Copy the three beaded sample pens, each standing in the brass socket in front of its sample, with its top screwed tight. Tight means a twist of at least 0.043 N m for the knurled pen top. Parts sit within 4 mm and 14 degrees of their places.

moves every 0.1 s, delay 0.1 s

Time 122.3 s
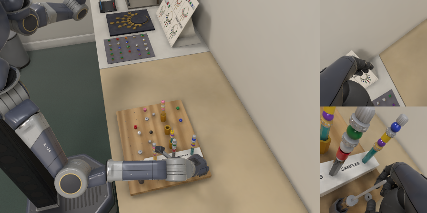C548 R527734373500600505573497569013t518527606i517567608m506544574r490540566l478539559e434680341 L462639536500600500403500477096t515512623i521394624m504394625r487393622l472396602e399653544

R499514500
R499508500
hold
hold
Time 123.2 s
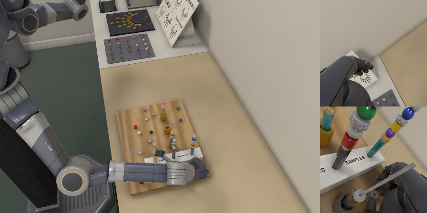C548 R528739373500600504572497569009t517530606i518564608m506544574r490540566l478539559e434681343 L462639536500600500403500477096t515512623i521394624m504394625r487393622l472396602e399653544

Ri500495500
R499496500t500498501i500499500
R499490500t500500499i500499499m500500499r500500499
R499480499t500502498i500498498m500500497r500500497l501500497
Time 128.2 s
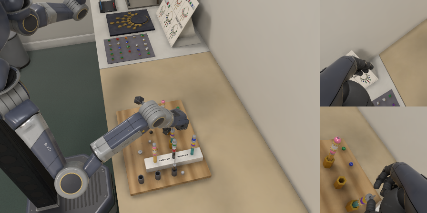C548 R511706407500600504572497569012t518528607i518566608m506544573r490540564l479539558e434679341 L462639536500600500403500477096t515512623i521394624m504394625r487393622l472396602e399653544

R511503537l500500501
R514516545
R515526547e520497532
R514534545e516498533
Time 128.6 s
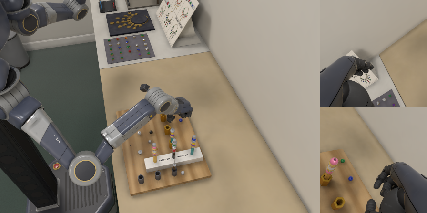C548 R515707423499600504572497569012t518528607i518566608m506543574r490540566l479539560e443676350 L462639536500600500403500477096t515512623i521394624m504394625r487393622l472396602e399653544

R511538537501500499500e510502531
R507541524e503507524
R503536512
R500525503
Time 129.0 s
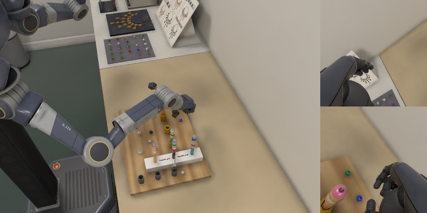C548 R521724439499600505572497569012t518528607i518566608m506543574r490540566l479539560e448677363 L462639536500600500403500477096t515512623i521394624m504394625r487393622l472396602e399653544

R500514499
hold
R499501499
hold
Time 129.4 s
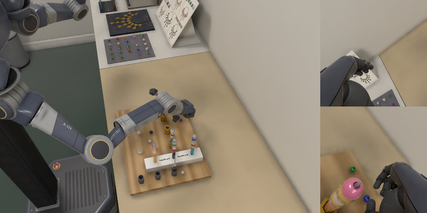C548 R521731441500600505572497569012t518528607i518566608m506543574r490540566l479539560e447679365 L462639536500600500403500477096t515512623i521394624m504394625r487393622l472396602e399653544

hold
hold
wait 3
R499508498
R499516497499501500500
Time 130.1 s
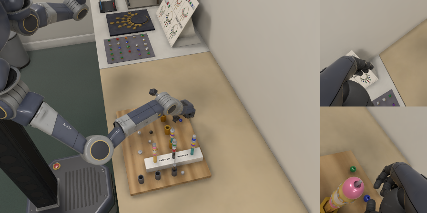C548 R521732440500600505572496569012t518528607i518566608m506543574r490540566l479539560e447679365 L462639536500600500403500477096t515512623i521394624m504394625r487393622l472396602e399653544

R499517498
R499514499
R499508499
hold
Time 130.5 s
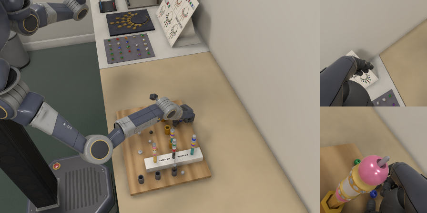C548 R521739440500600504573497568012t518528607i518566608m506543574r490540566l479539560e446681367 L462639536500600500403500477096t515512623i521394624m504394625r487393622l472396602e399653544

Rt499500500
hold
Rt499504500i500496500
Rt500505500i500495500
Ri500495500
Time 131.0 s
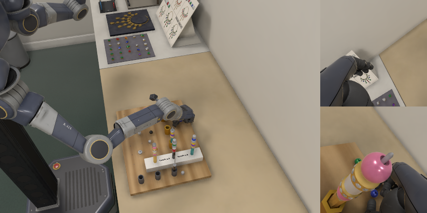C548 R521739440500600504573497568009t517529606i518564608m506543574r490540566l479539560e445681367 L462639536500600500403500477096t515512623i521394624m504394625r487393622l472396602e399653544

R499500500i500495500
R499499500i501495500
R499496500t500498500i500499500
R499491499t500500498i500498498m500500498r500500498l500500498
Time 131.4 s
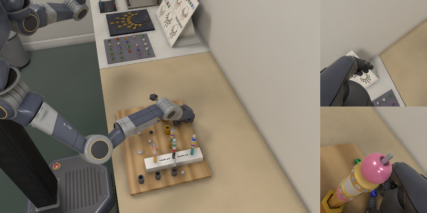C548 R521739440500600504573497568004t517532607i518559608m506543574r490540566l479539560e445681367 L462639536500600500403500477096t515512623i521394624m504394625r487393622l472396602e399653544

R499482498t500502498i500498498m500500497r500500497l501500497
R498474496t501505498i501496498m500500497e504493492
R496464490m500500497r500500497l501501497e503491485
R493456483m500500497r500500497e501491480
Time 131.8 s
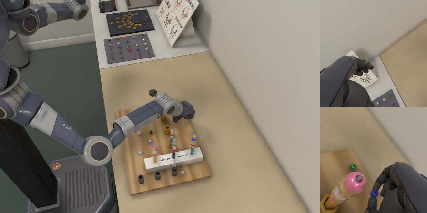C548 R520727438500600504573497568003t518533605i518559607m506544571r490540563l479540557e446679362 L462639536500600500403500477096t515512623i521394624m504394625r487393622l472396602e399653544

R489455472t500503499m500500497l500500498
R487458463m500500497r500500497l500500498
R485464457t500502499m500500497l500500498
R484469454
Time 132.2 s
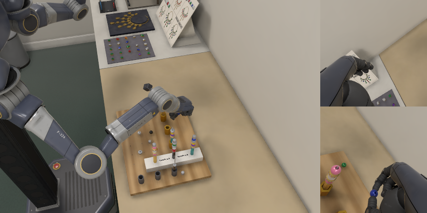C548 R516709423501600504573497568003t518533606i519559608m507544567r490540559l479540554e442677350 L462639536500600500403500477096t515512623i521394624m504394625r487393622l472396602e399653544

R484475458m500501498r500501499l500501499e485497474
R487480465e488496478
R491487475
R494492485r499501499l500500499
